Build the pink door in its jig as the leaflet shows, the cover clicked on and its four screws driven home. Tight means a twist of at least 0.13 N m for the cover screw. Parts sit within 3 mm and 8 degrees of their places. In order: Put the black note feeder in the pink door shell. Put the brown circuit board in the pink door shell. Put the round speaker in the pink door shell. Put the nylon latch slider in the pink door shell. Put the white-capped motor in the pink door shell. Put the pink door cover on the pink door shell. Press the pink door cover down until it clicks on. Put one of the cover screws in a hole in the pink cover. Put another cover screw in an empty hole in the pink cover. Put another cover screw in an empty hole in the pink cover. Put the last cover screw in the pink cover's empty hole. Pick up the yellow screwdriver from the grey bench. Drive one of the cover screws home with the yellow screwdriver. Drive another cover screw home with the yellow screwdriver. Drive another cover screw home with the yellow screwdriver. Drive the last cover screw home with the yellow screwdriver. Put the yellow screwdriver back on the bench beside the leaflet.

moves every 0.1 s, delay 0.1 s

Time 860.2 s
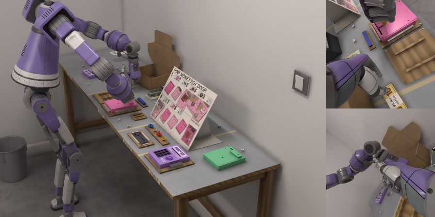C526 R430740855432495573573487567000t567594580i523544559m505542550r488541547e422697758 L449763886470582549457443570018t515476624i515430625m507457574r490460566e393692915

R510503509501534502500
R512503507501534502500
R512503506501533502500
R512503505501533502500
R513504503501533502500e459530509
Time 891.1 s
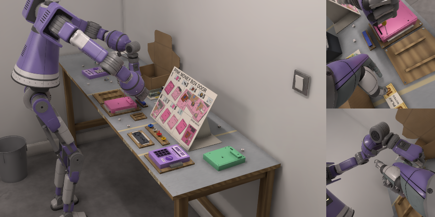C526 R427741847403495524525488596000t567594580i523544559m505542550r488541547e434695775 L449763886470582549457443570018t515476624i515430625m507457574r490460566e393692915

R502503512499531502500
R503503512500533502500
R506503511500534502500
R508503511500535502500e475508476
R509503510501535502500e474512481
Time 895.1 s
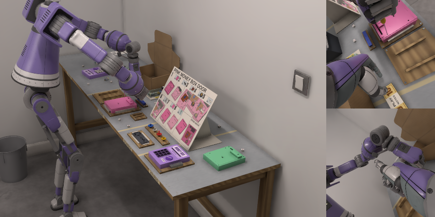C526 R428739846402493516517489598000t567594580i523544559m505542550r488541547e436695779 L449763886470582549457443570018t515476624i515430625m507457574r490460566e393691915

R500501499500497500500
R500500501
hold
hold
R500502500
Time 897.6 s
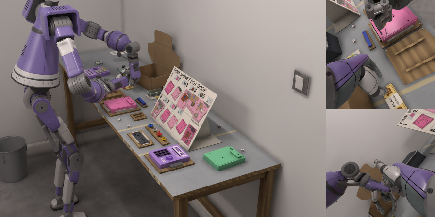C526 R444741862521494598597487478000t567594580i523544559m505542550r488541547e392718760 L449763886470582549457443570018t515476624i515430625m507457574r490460566e393692915

R515503497502537501500
R515504495502539501500
R514504492501539501500
R513504490501539501500e478517560
R511503490502536500500
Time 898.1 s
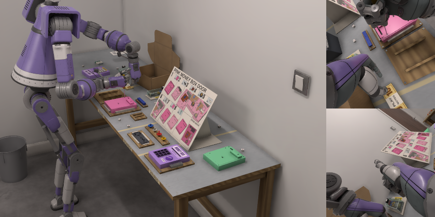C526 R454741858577495564563487424000t567594580i523544559m505542550r488541547e375731785 L449763886470582549457443570018t515476624i515430625m507457574r490460566e393692915

R509503490502532499500
R506502491502525499500
R502497494502514500500
R499492498501500499500
R496491504501484499500
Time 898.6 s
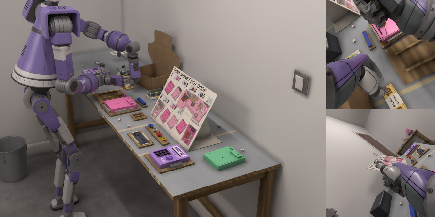C526 R458740852596495528528488405000t567594580i523544559m505542550r488541547e373732799 L449764886470582549457443570018t515476624i515430625m507457574r490460566e393692915

R492495509501468499500e508494445
R486498513501454499500e521485424
R481499513501444499500e537472415
R477499510500441500500e552458421
R475499506500439500500e565448436
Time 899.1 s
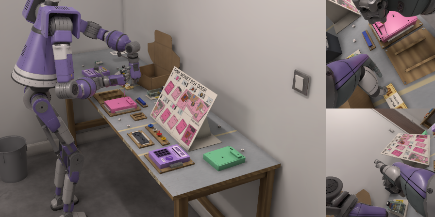C526 R450738860553492585584488447000t567594580i523544559m505542550r488541547e386722764 L449763886470582549457443570018t515476624i515430625m507457574r490460566e393692915

R476501500499442500500e569445457
R479503495499446500500e567449479
R481501491499446500500
R483501487499446500500
R485501483499445499500
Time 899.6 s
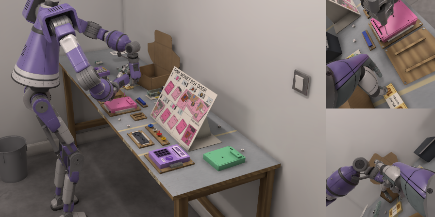C526 R435738859458492590590488541000t567594580i523544559m505542550r488541547e419698755 L449763886470582549457443570018t515476624i515430625m507457574r490460566e393692915

R487501480499443499500
R491501480498447500500
R496501483498458500500
R498501488499468500500
R499503492499479499500
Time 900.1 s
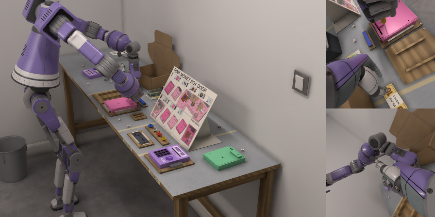C526 R428738847404493527528488595000t567594580i523544559m505542550r488541547e434696775 L449763886470582549457443570018t515476624i515430625m507457574r490460566e393692915

R500503496500488499500
hold
hold
R500500500
R500501500
R500503500
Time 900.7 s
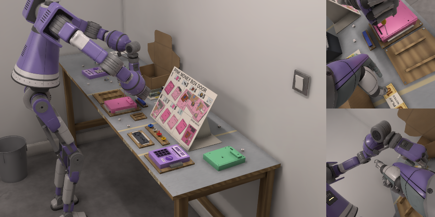C526 R427739845401494513513488598000t567594580i523544559m505542550r488541547e435697780 L449763886470582549457443570018t515476624i515430625m507457574r490460566e393692915

R499506499
R498507499500501500500
R498504501500506500500
R499503504499513501500
R500503508500521501500
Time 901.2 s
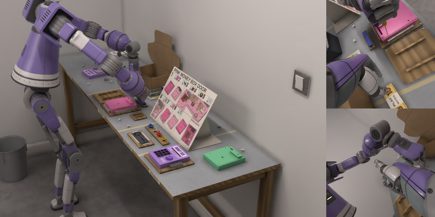C526 R427741846401495516516488598000t567594580i523544559m505542550r488541547e435697779 L449763886470582549457443570018t515476624i515430625m507457574r490460566e393692915

R501503510500527501500
R502503511500531502500e482499466
R504503512500533502500e479501469
R506503512500534502500e476505472
R508503512500535502500
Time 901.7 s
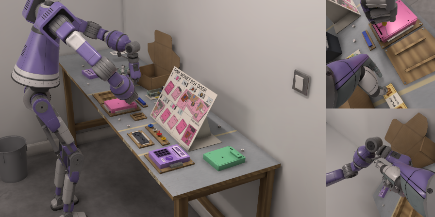C526 R429741854423495564564487576000t567594580i523544559m505542550r488541547e425697761 L449763886470582549457443570018t515476624i515430625m507457574r490460566e393691915

R509503510500535502500
R511503509500535502500
R512503508501535502500
R512503506501533502500
R512504504501532502500
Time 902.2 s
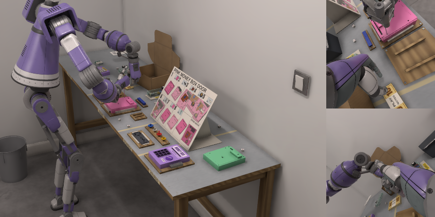C526 R437741860473494596596487526000t567594580i523544559m505542550r488541547e408706753 L449763886470582549457443570018t515476624i515430625m507457574r490460566e393692915

R512504503501532502500e458530510
R513504502501533502500
R514504501501534501500
R515504498501536501500
R515504496502537501500
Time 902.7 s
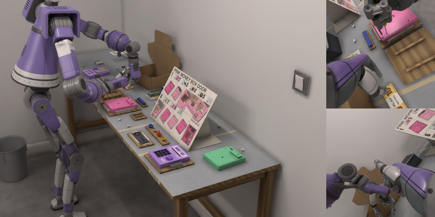C526 R445741862524494597596487475000t567594580i523544559m505542550r488541547e390718759 L449763886470582549457443570018t515476624i515430625m507457574r490460566e393692915

R515503494502538501500e463526551
R514503493501539501500e470522558
R513503491502539500500
R511503490502536500500
R509503490502532500500e496506553
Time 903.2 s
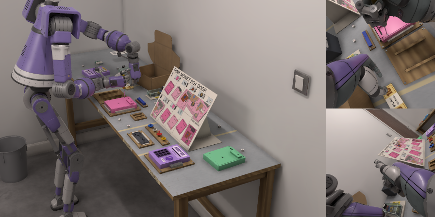C526 R455741857579494561560487421000t567594580i523544559m505542550r488541547e372731785 L449763886470582549457443570018t515476624i515430625m507457574r490460566e393692915

R507503491501526500500e509502539
R503498493501516500500e509500521
R500493496502505499500e503500502
R497491503502488499500
R493494509501471499500
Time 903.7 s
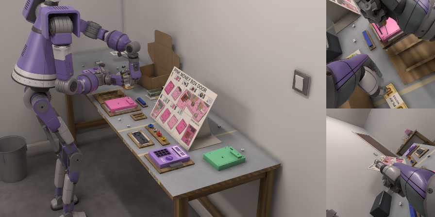C526 R458739852595494530530488405000t567594580i523544559m505542550r488541547e372732797 L449763886470582549457443570018t515476624i515430625m507457574r490460566e393692915

R487496512500455499500
R482499513500445499500
R477500511500441500500
R475500507500440500500
R476500501500443500500
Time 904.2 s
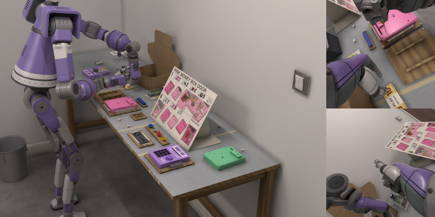C526 R449738861546493588588488453000t567594580i523544559m505542550r488541547e383723765 L449763886470582549457443570018t515476624i515430625m507457574r490460566e393692915

R479501496499445500500
R482501491499447500500
R483501487499446500500
R485502484499445500500
R487502481499444499500
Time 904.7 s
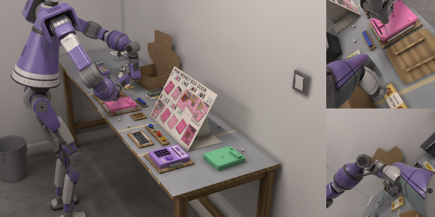C526 R433738857444492582583487555000t567594580i523544559m505542550r488541547e422697757 L449763886470582549457443570018t515476624i515430625m507457574r490460566e393692915

R490501480498447499500
R495500482498454499500
R498501487499467500500
R499502491499477500500
R500503495500486500500
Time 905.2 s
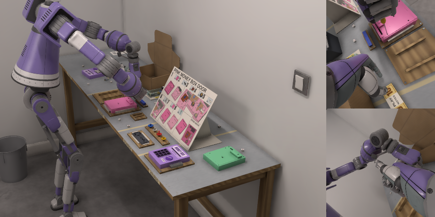C526 R428738847403493524525488596000t567594580i523544559m505542550r488541547e433696774 L449763886470582549457443570018t515476624i515430625m507457574r490460566e393692915

hold
hold
hold
R499502500
R499504500499500499500
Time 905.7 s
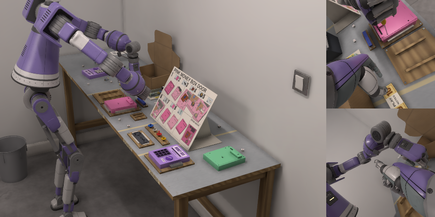C526 R427739845401493513513488598000t567594580i523544559m505542550r488541547e435697780 L449763886470582549457443570018t515476624i515430625m507457574r490460566e393692915

R498506499
R498507498500501500500
R498505501500507500500e498500494
R499504505500514500500
R501503508500521501500
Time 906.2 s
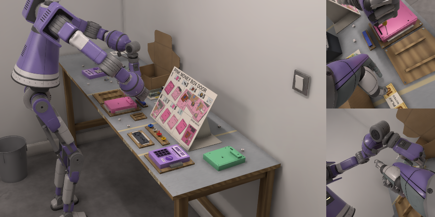C526 R427741846403495522522488597000t567594580i523544559m505542550r488541547e434697777 L449763886470582549457443570018t515476624i515430625m507457574r490460566e393691915

R502503510500527502500
R503503511500530502500
R504503512500533502500
R506503512500535503500
R508503512500535503500
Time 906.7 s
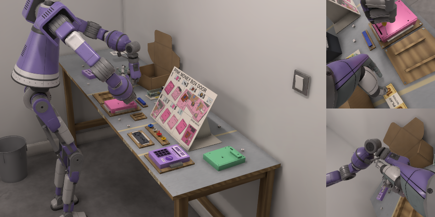C526 R430741855427495569569487572000t567594580i523544559m505542550r488541547e424697760 L449763886470582549457443570018t515476624i515430625m507457574r490460566e393691915

R509503510500535502500
R510503509500535502500
R511503508501534503500
R512503506501533503500e462526498
R513504505501533502500
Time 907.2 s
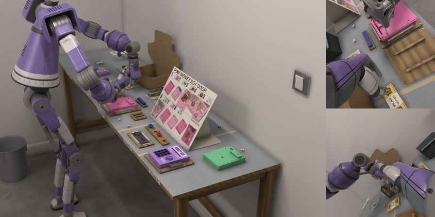C526 R437741861478494597597487521000t567594580i523544559m505542550r488541547e407706753 L449763886470582549457443570018t515476624i515430625m507457574r490460566e393691915

R513504504501533502500
R513504502501533502500
R514504500501535502500
R515504498502535501500
R515503497502537501500e457529545
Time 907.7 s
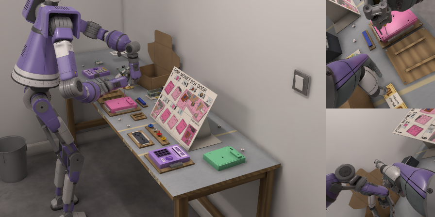C526 R447741861536494593592487463000t567594580i523544559m505542550r488541547e382722764 L449763886470582549457443570018t515476624i515430625m507457574r490460566e393692915

R515503495502538501500e463525553
R515503493502539501500e469521560
R513503490502539500500e476515564
R512504489502538500500e491510561
R509504490502532500500e504505550
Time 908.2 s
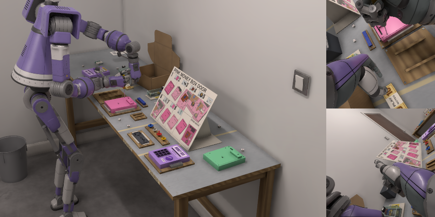C526 R455741856583494556555487417000t567594580i523544559m505542550r488541547e369731786 L449763886470582549457443570018t515476624i515430625m507457574r490460566e393692915

R507503491502527500500e512503538
R503497493502516500500e511501519
R500492496502505499500e507500500
R497490502501487498500e504499474
R493495509501471499500e503496452
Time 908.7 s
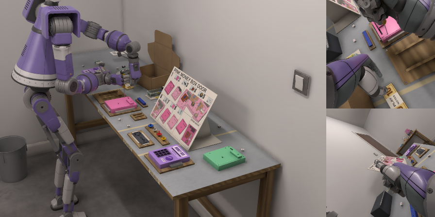C526 R458739852595494531530488405000t567594580i523544559m505542550r488541547e373732800 L449763886470582549457443570018t515476624i515430625m507457574r490460566e393692915

R487498512501456500500e510488429
R482498514500446500500e528475417
R478499511500440499500e549461417
R476500507500440499500e564451431
R476501501499443500500e570447453
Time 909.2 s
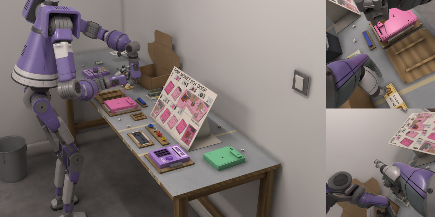C526 R446737862527492596595488472000t567594580i523544559m505542550r488541547e390718759 L449763886470582549457443570018t515476624i515430625m507457574r490460566e393691915

R478501497499445500500e571447473
R481501491499447500500
R483502487499448500500
R485501484499446500500
R487501481498443500500
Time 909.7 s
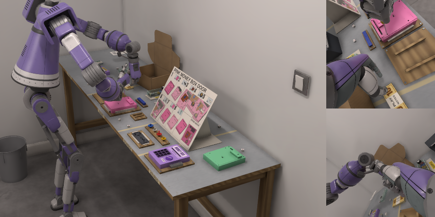C526 R432738857437492578578487562000t567594580i523544559m505542550r488541547e422697757 L449763886470582549457443570018t515476624i515430625m507457574r490460566e393692915

R490501480498445500500
R495501482498454500500
R498501487499467499500
R499502491499477499500
R500503495500486500500
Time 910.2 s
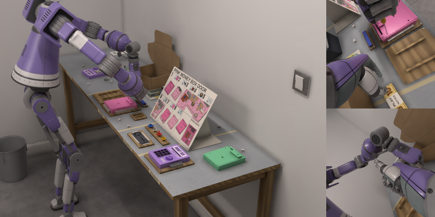C526 R427739846402494518518489598000t567594580i523544559m505542550r488541547e435696777 L449763886470582549457443570018t515476624i515430625m507457574r490460566e393692915

R500502498500494500500
hold
R500500500
hold
R500501500
R500502500
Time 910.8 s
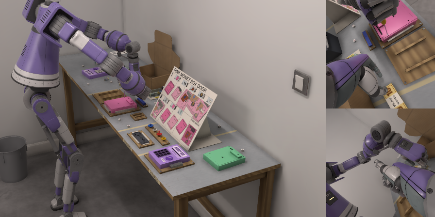C526 R427739845401494512513489598000t567594580i523544559m505542550r488541547e435697780 L449763886470582549457443570018t515476624i515430625m507457574r490460566e393692915

R499504500
R498507499
R498507499500502500500
R499504501500507500500
R499504504499513501500
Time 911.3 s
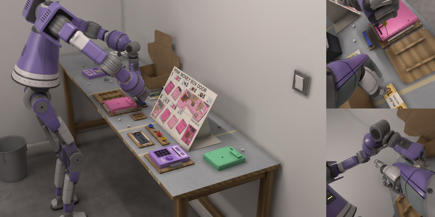C526 R427741846401495516517488598000t567594580i523544559m505542550r488541547e434698779 L449763886470582549457443570018t515476624i515430625m507457574r490460566e393692915

R500503507499519501500
R501503509499523501500
R502503510500527502500e485499472
R503503511500530502500
R505503511500531502500
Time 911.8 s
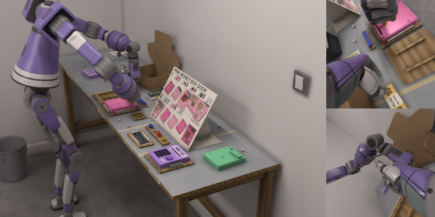C526 R428741852417496555555487582000t567594580i523544559m505542550r488541547e428696764 L449763886470582549457443570018t515476624i515430625m507457574r490460566e393691915

R506503510500531503500
R507503509500532503500
R509504509501532502500
R510504508501532502500
R511504507500533502500
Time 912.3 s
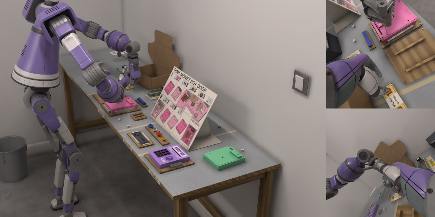C526 R434741859459495591591487540000t567594580i523544559m505542550r488541547e414702754 L449763886470582549457443570018t515476624i515430625m507457574r490460566e393691915

R512504505501533502500
R513504504501534502500e455531506
R514504503501535502500e453533513
R515504502501535502500
R515504500502536501500
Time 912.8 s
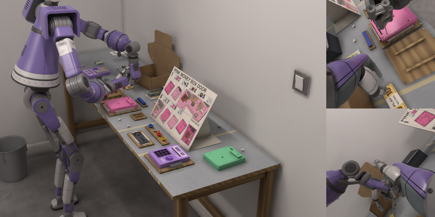C526 R444741862517495598598487482000t567594580i523544559m505542550r488541547e391717758 L449764886470582549457443570018t515476624i515430625m507457574r490460566e393692915

R515504498502537501500
R515505496502538501500
R514506495502538501500
R513506493502538501500e474518560
R512507491502536500500
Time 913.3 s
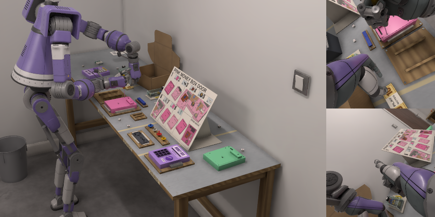C526 R453741859569495572571487431000t567594580i523544559m505542550r488541547e373729777 L449763886470582549457443570018t515476624i515430625m507457574r490460566e393692915

R511507490503533500500
R508507491503528500500e504504546
R505507493503522499500e514502531
R504506494503515498500e515501521
R502506496503508498500e508501512
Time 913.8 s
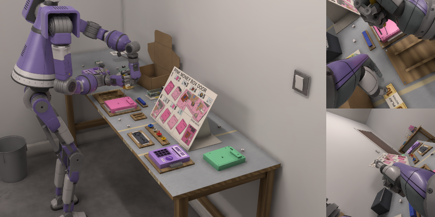C526 R459742853595497531530487406000t568594580i523544559m506542550r488541547e372732801 L449764886470582549457443570018t515476624i515430625m507457574r490460566e393692915

Re504500507
hold
hold
R499498497
R498491496
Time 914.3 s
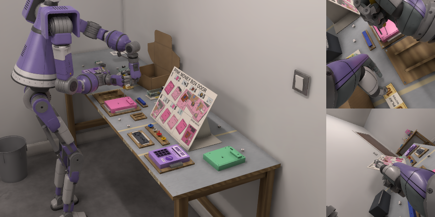C526 R459741853596497529528487405000t567594580i523544559m506542550r488541547e372732802 L449763886470582549457443570018t515476624i515430625m507457574r490460566e393691915

R499490497
R499495499
hold
R500500500
hold
hold
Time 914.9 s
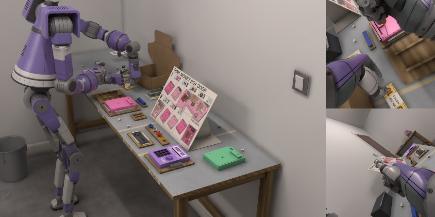C526 R458739852596494527527489404000t567594580i523544559m505542550r488541547e372732801 L449763886470582549457443570018t515476624i515430625m507457574r490460566e393691915

R499500501501498500500
R497499505501487500500
R494498509500473500500
R488498511500459499500e515489430
R483499512500449500500e530479418
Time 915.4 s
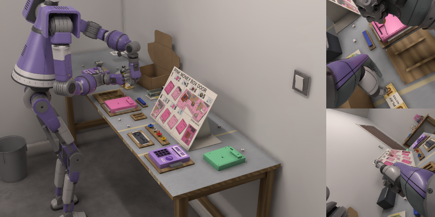C526 R455738857581493559558489419000t567594580i523544559m505542550r488541547e374731784 L449763886470582549457443570018t515476624i515430625m507457574r490460566e393691915

R480501510500447500500e542468421
R480501508500450500500e549462437
R483501504499458500500e547463456
R486501500499466500500
R490503498499476500500
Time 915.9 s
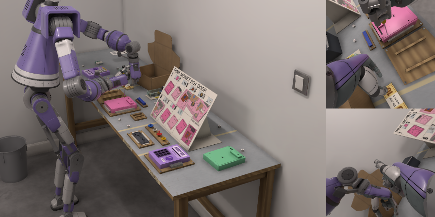C526 R443738862513493599598489486000t567594580i523544559m505542550r488541547e396714755 L449763886470582549457443570018t515476624i515430625m507457574r490460566e393691915

R494505498499485500500
R497504499500492500500
hold
hold
hold
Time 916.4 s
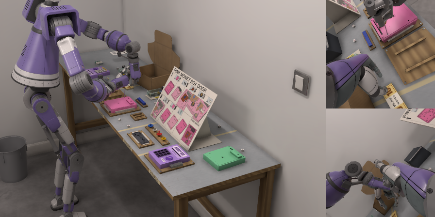C526 R441739861499493600599489501000t567594580i523544559m505542550r488541547e401710754 L449763886470582549457443570018t515476624i515430625m507457574r490460566e393691915

R500501500
R500503501
R499506502
R499508502500501500500
R501506502500506500500
R504504501500511501500
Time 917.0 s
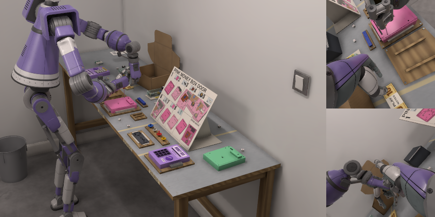C526 R441741862502493600599488497000t567594580i523544559m505542550r488541547e399712755 L449763886470582549457443570018t515476624i515430625m507457574r490460566e393691915

R506504501500517501500
R509504500501522500500
R509504500502522500500
R507504499502519501500
R504505499501512501500e488510513
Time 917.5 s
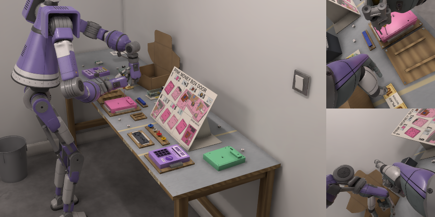C526 R447741862535494594593488465000t567594580i523544559m505542550r488541547e386721763 L449763886470582549457443570018t515476624i515430625m507457574r490460566e393691915

hold
hold
R500504499
R500504499502502500500
R503505499502508500500
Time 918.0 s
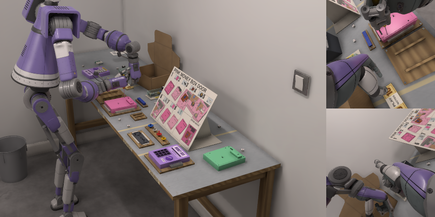C526 R448741862539495592591488461000t567594580i523544559m505542550r488541547e386722764 L449763886470582549457443570018t515476624i515430625m507457574r490460566e393691915

R506506498502515500500
R506506497502518500500
R506506497503517500500
R504506498503510500500
hold
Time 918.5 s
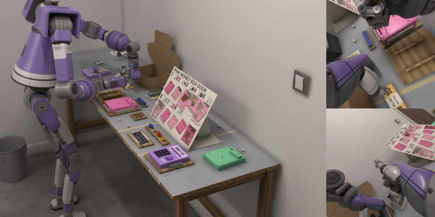C526 R451741860561495579578487439000t567594580i523544559m505542550r488541547e378727773 L449763886470582549457443570018t515476624i515430625m507457574r490460566e393691915

R499506499503501500500
hold
R500506499503502500500
R503506498503508500500
R505507497503515499500
